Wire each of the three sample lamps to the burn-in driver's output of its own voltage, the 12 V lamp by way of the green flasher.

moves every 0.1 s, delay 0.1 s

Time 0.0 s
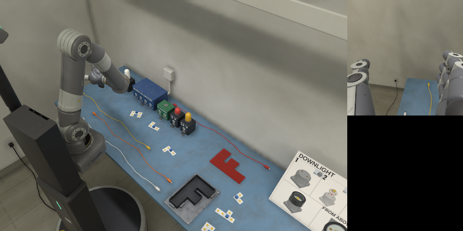C545 R372733570415507552552516584152t500408676i530590678m500590678r470590678e404645489

hold
Ri500503499r500503499
Ri500513494r500513494
Ri500520490r500520490
Ri500527483r500527483
Ri500521485r500521485
Ri500514489r500514489
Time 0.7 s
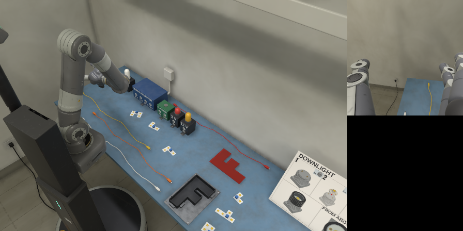C545 R372733570415507552552516584152t500407676i530618663m500590678r470618663e404645489

Ri500507494r500507494
hold
Rt500501500m500499500
R500499500t500509500m500491500
R500498500t500512500m500488500
Rt500511499m500489499
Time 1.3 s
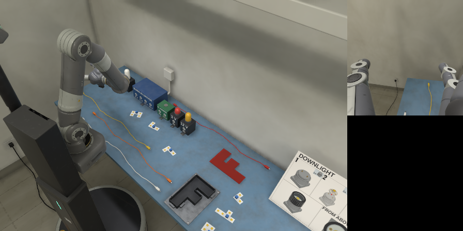C545 R372733570415507552552516584152t500410676i530625657m500587679r470625657e404645488

Rt500509499m500490499
Rt500507500m500489500
Rt500507500m500488500
Rt500507500m500488500
Rt500507500m500488500
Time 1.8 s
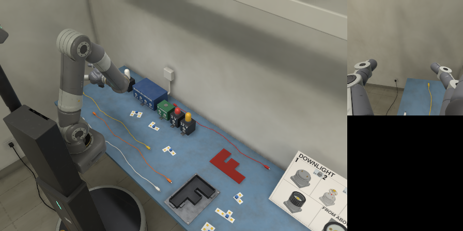C545 R372733570415507552552516584119t500425676i530625657m500568678r470625657e404645488

Rt500508500m500488500
Rt500508499m500488500
R500499500t500509500m500488497
R500494500t500509500m500488491e500494500
R500487500t500510500m500487485e500487500
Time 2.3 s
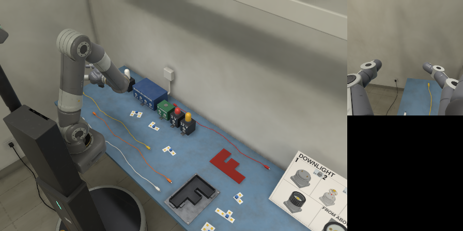C545 R372733570415507552552516584089t500436676i530625657m500549677r470625657e404645488

R500481500t500510500m500488486e500482500
R500476500t500510500m500489491e497479497
R500475500t500510495m500490496e496478496
R500478499t500512489m500494499e498480499
R500480500t500512485m500495500e501480501
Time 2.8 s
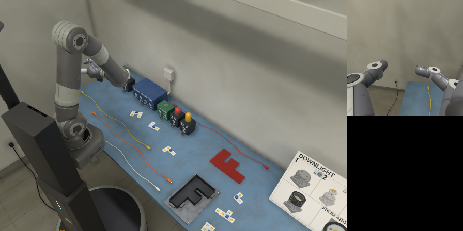C545 R372720570415507552552516584052t500452674i530625657m500528660r470625657e402632487

R500480500t500513486m500495500e501480501
R500481500t500510491m500495500e501480501
R500481500t500507496e501480501
R500480500t500505500e501480500
R500480500t500505501e500480500
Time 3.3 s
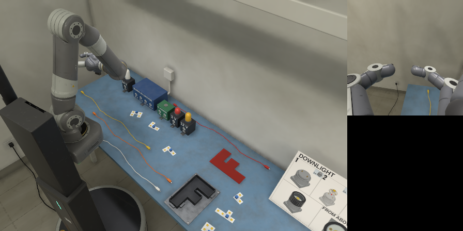C545 R372710570415507552552516584030t500468657i530625657m500522660r470625657e403623487

R500482500t500502501e502481502
R500488500t500505498i500497502m500494497r500497502e505484505
Rt500504500i500501500m500499500r500501500
Rt500504499i500499501m500495498r500499501
Rt500507497i500496504m500490495r500496504
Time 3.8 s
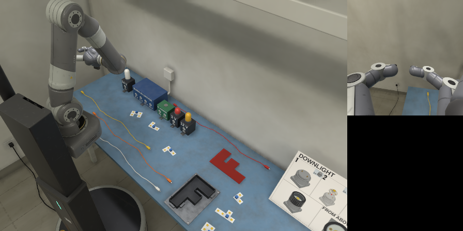C545 R372703570415507552552516584020t500475657i530624657m500518659r470624657e404615488

Rt500502500i500501500m500503501r500501500
hold
Rt500499502
R500501499
R498503499499499499500
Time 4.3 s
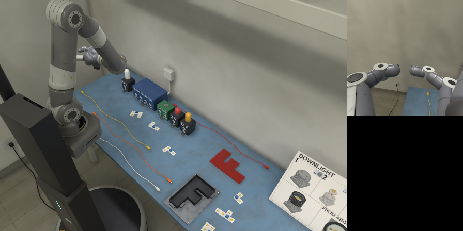C545 R372703570415507552552516584019t500477658i530624657m500520660r470624657e404615488

R497506498497497498500
R496509498496496497500
R496512497495496497500
R495515495493495496500
R495519494492493494500
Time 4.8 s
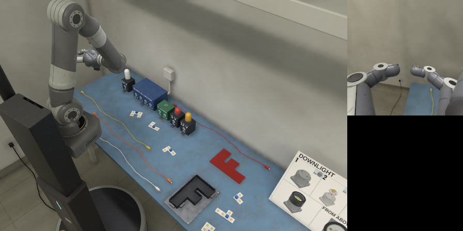C545 R370708568412514546548520586020t500477658i530624657m500521660r470624657e405615490

R495522494492492492500
R496525494491492491500
R498527493490492490500
R500530492489492488500
R503533493489492486500
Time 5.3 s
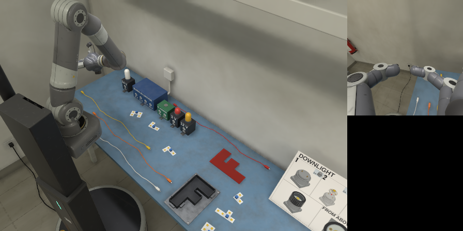C545 R368721564410532530539528588020t500477658i530624657m500521660r470624657e406617494

R506534494489493485500
R509535496489493483500
R513536498490493481500
R517536502492494480500
R521536506493495479500
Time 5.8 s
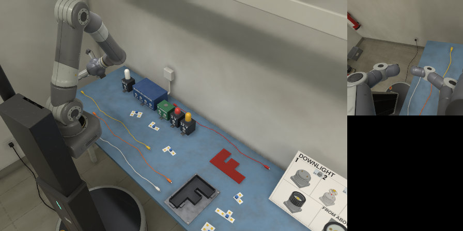C545 R373743561423564505536537586020t500477658i530624657m500521660r470624657e405620504

R524535510495495477500
R526532516497496476500e493505515
R528529523500497476500e493506515
R529526530503498476500e490506516
R528523536505499476500e489507516
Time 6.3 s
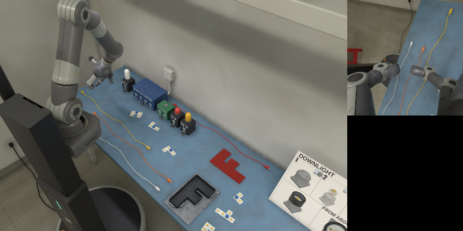C545 R387761568452587495543528586020t500477658i530624657m500521660r470624657e403623512

R525519542508499477500e488508516
R521516547511499479500e486508517
R515512551513500481500e485509517
R509510553514500484500e486510517
R503509553516500487500e486511517
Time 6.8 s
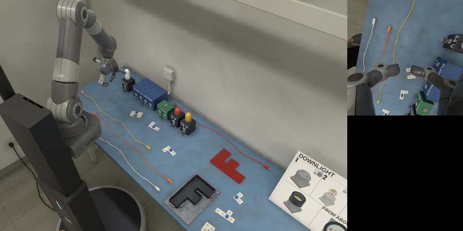C545 R401772592489599508548498588020t500477658i530625657m500521660r470625657e398629522

R497508551517501491500e486511517
R490509547517501494500e486513517
R485511542516501497500e487514517
R480514536515502501500e488515517
R477516530514502504500e489516517
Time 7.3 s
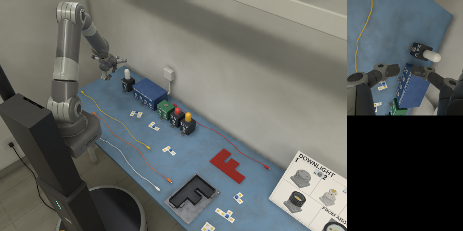C545 R398778623504592538547464581020t500477658i530625657m500521660r470625657e391638535

R474518524513501506500e491517517
R472520518512501508500e492518516
R470521512510501510500
R470521508508501511500e494519515
R471519505507501512500e494518514
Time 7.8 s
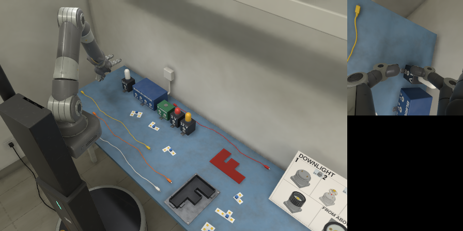C545 R382788635494582556555456571020t500477658i530625657m500521660r470625657e387649544

R470519501506501513500e495518513
R470518497505500513500e496518512
R471516495504500513500e497517511
R472514494503499513500e497517510
R473513493502499513500e497516509
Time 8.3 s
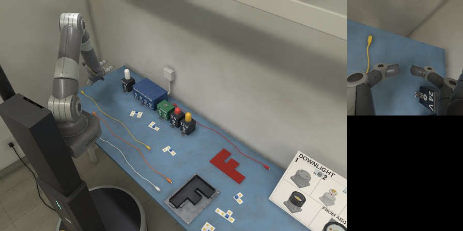C545 R367797635478574563564462567020t500477658i530625657m500521660r470625657e384657549

R474512491501499512500e497515508
R477510491500499511500e498513507
R479509491500499510500e498512507
R481508491500498509500e498512506
R483506491499498508500e499509504
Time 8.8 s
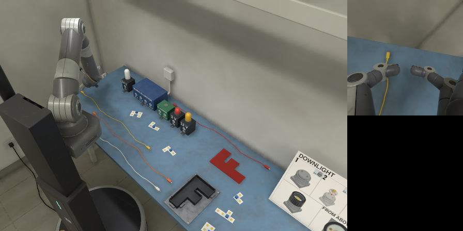C545 R351804631460565564570477567020t500477658i530625657m500521660r470625657e382666554

R486505492499499507500e499509504
R489504493499499506500e499507503
R492503494499499505500e499507503
R494502496500499504500e500504502
R496501498
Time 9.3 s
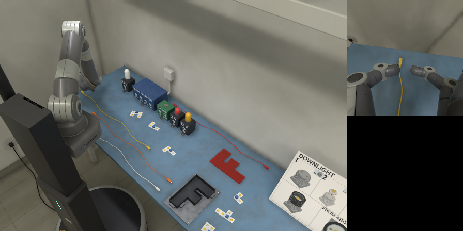C545 R345806627452562562571485569020t500477658i530625657m500521660r470625657e381669556

hold
hold
hold
R499503502
R496508504
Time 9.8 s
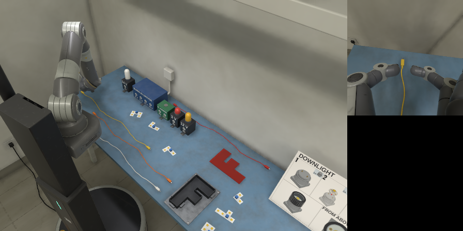C545 R343807627450561562571486569020t500477658i530625657m500521660r470625657e381670556

R494512507
R493515509
R492516510
R492516510
R492516510e492518505
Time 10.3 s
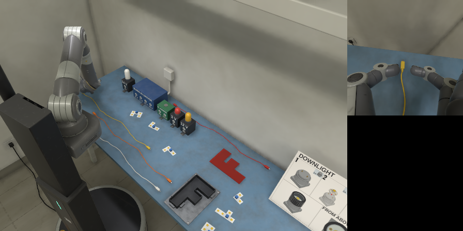C545 R340814632450561562570487570020t500477658i530625657m500521660r470625657e380677559

R492516510e492517504
R492517509e494519504
R493517508e495519504
R495513506e496515503
R497510504500501500500e497511502
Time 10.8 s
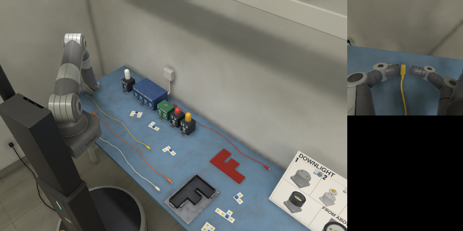C545 R336823637450561562570487570020t500477658i530625657m500521660r470625657e377687561

R498508502e497508501
R498506502e498507501
R499505501e499506501
Re498502500
R500501500
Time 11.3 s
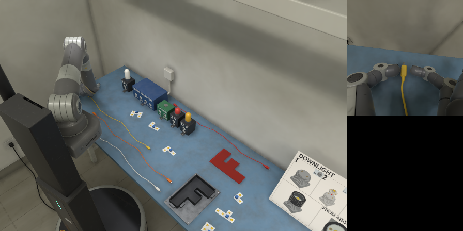C545 R335827638451561562571487569020t500477658i530625657m500521660r470625657e375692562

hold
hold
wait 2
R500501500
R500502500
R501502500
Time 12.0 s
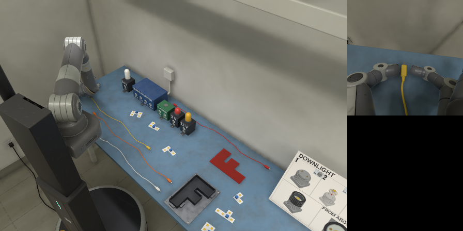C545 R335828638451561562571487569020t500477658i530625657m500521660r470625657e375693562

R501502500
R500502499
R500502499
R500502500
R500502500
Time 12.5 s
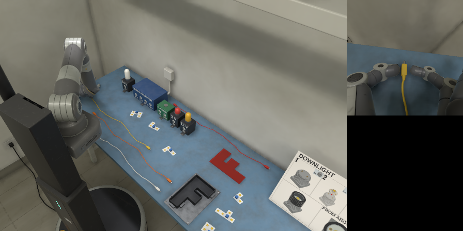C545 R335829638451561562571487569020t500477658i530625657m500521660r470625657e375694562

R500502500
R500502500
R500502500
R500503500
R501504500t500499500
R500500500
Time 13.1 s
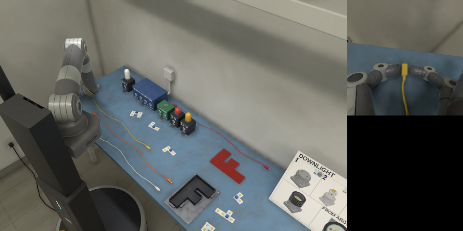C545 R335830638451560562571487569020t500478657i530625657m500521660r470625656e375695562

hold
R500500500t500499501
hold
Rr500499501
hold
Rt500505500m500495500
R500501500
Rm500495500
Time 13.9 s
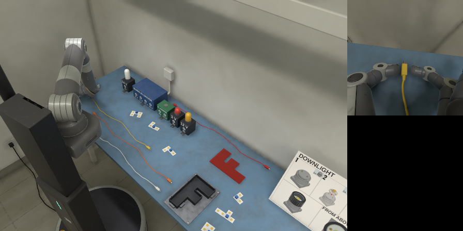C545 R335830638451561562571487569017t500479658i530625657m500519660r470625657e375695562

R501501500t500504500m500495500
Rm500495500
Rt500504500m500495500
Rt500502498i500499501m500495497
R500502500t500507495i500495505m500488492r500496504
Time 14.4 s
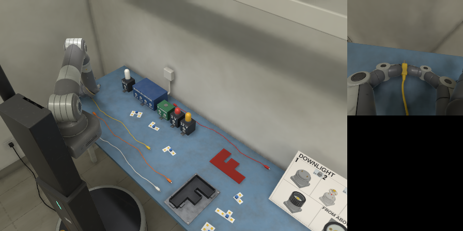C545 R335830638451561562571487569008t500482658i530625657m500514661r470625657e375695562

Rt500511492i500493506m500480487r500493506
Rt500512492i500492507m500480487r500491507
Rt500513493i500491507m500479488r500489509
Ri500493505r500488509
R497502499499499502500i500494504r500489508
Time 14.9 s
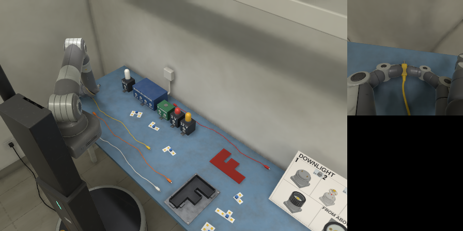C545 R336830638452561563571485568006t500483657i530613666m500512659r470619662e375695562

Ri500506495r500505495
Rr500508493
Ri500510492
Ri500510491r500508492
Ri500509493r500509492
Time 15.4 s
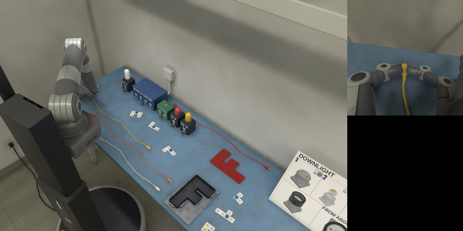C545 R335830638451560563571485569005t500483657i530619662m500512659r470622660e375695562

hold
Rr500506494
hold
hold
hold
R501496499
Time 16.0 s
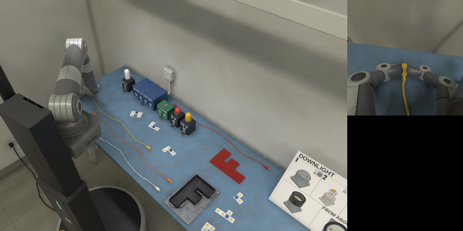C545 R335830638450560562571487569005t500483657i530626656m500512659r470627655e376695563

R502490498
R506480497500503499500
R511473494500506499500
R518470490500511498500e492465491
R526472487500515497500e485463488
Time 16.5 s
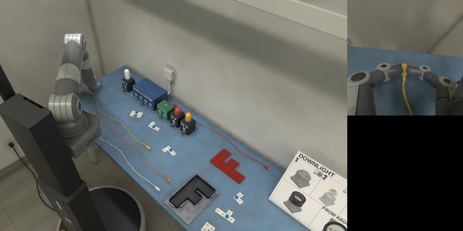C545 R339820636455561566575486564005t500483657i530626656m500512659r470627655e375682560

R529479485500517497500
R531488484500518496500
R531495485500518496500
R530498486500517496500
R529500486501517496500e480496495
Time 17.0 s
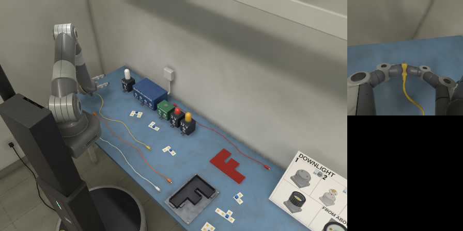C545 R354812628480563575590482540005t500483657i530626655m500512659r470627655e370672556

R529501486500518496500
R527502486500518496500
R526502487501518496500
R527502487500518496500
R526501487500518496500
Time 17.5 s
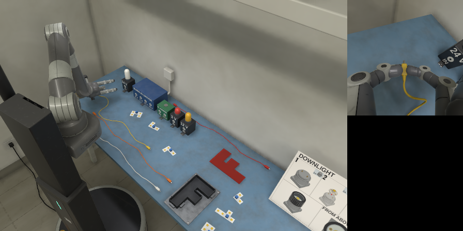C545 R372812620512563576597475506005t500483657i530626655m500512659r470627655e359671553

R526501487500518496500e477505494
R526502487500518496500e478506494
R526501488500518496500
R528501488500518496500
R529502488500518496500
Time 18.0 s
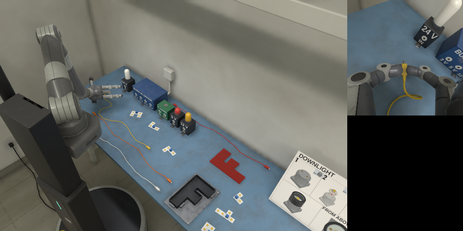C545 R387813612540562567592469474005t500483657i530626655m500512659r470627655e350673551

R529502488500518495500
R530503489500518495500
R533505491500518496500
R537507496500518496500
R539509500500517496500
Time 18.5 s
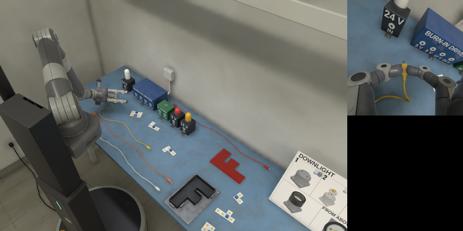C545 R405814605565558549575463446005t500483657i530626655m500512659r470627655e348679553

R534511505500514497500
R529512509500511498500
R522510510500507499500
R515508510
R509505507
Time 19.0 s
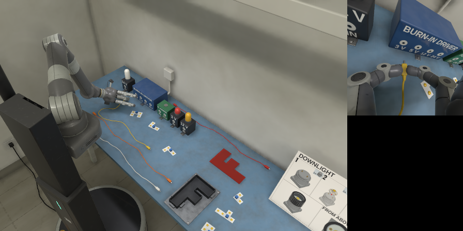C545 R422820608576555535561460431005t500483657i530626655m500512659r470627655e355688558

R506503504
R503501502500500500500
hold
hold
hold
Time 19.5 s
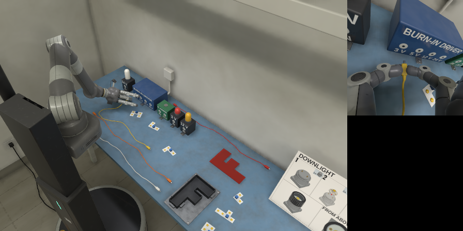C545 R424821610576555534561460431005t500483657i530626655m500512659r470627655e357690558

R504499505
R508499509
R510499511
R509499511500499500500
R508499510
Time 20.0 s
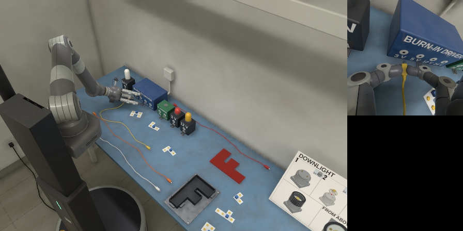C545 R428821615576555535561460432005t500483657i530626655m500512659r470627655e360690559

R507500507
R505500505
R504500503
R503500502
R503500503
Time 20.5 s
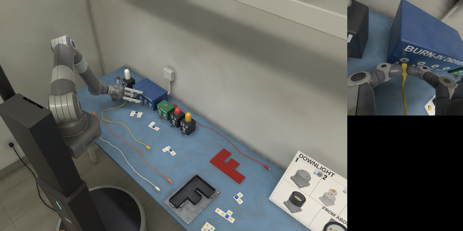C545 R430821617576555535561460432005t500483657i530626655m500512659r470627655e362691560

R503500504
R504500505
R505500506
R506501506
R506501507
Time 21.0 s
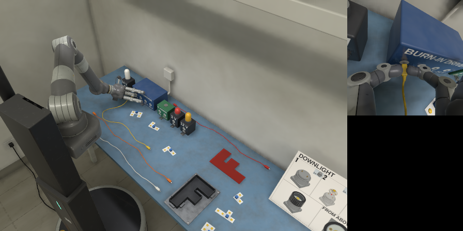C545 R432821618576555535561460432005t500483657i530626655m500512659r470627655e363692560

R507501508
hold
hold
hold
R502500503
R500499501
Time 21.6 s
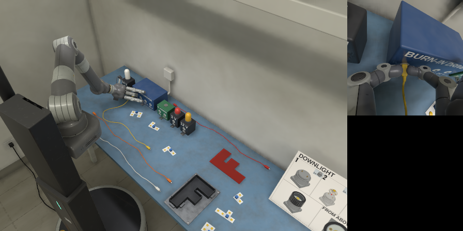C545 R432821619576555535561460432006t500484657i530626655m500513659r470627655e364692560

R499499500
R499499499
hold
hold
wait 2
R499499499
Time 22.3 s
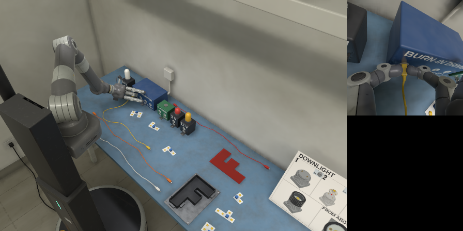C545 R432821619576555535561460432005t500483658i530626655m500512660r470627655e363692560

R498499499
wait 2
R499499500t500507496m500489494r500498502
Rt500499500m500499500r500501500
Rt500498500m500501500r500501499
Rt500497500m500503500
Rt500496499m500503499r500500501
Rt500494500m500507499r500499501
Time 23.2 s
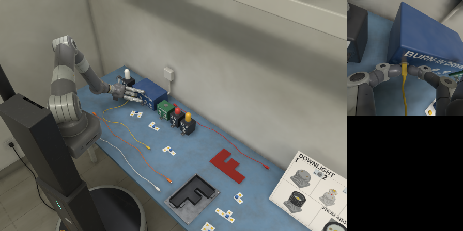C545 R432821619576555535561460432010t500481658i530626655m500514660r470628654e363691560

Rt500496500i500499501r500498502
Rt500498500
hold
hold
R501500500
R502500500r500499500
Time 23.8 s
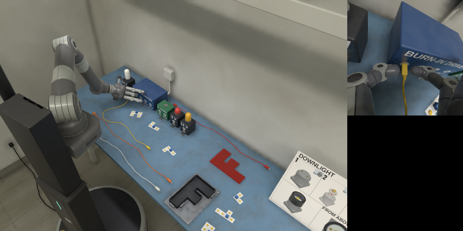C545 R432821619576555535561460432021t500477657i530625656m500521660r470625656e363691560

hold
hold
R500500500
Rr500501500
R498497500
R495491499
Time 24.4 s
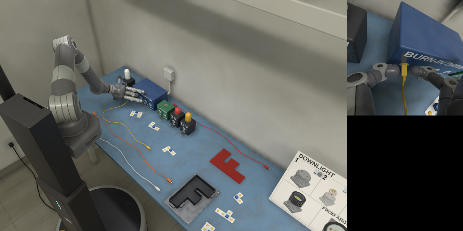C545 R432821619576555535561460432021t500476657i530625656m500521660r470626656e363692560

R491484495
R487478489500501500500
R490478478501506500500
R498483463502512500500
R505490456503516500500
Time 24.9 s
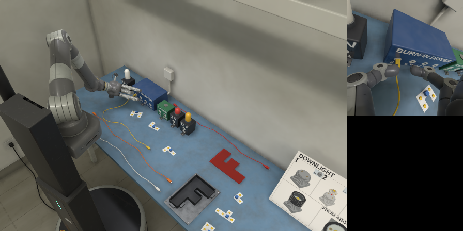C545 R427810609578555530555461426021t500476657i530625656m500521660r470625657e359680556

R510495456503518500500
R512500459503519500500
R513501462503519500500
R512501464503519500500
R512501465503519500500
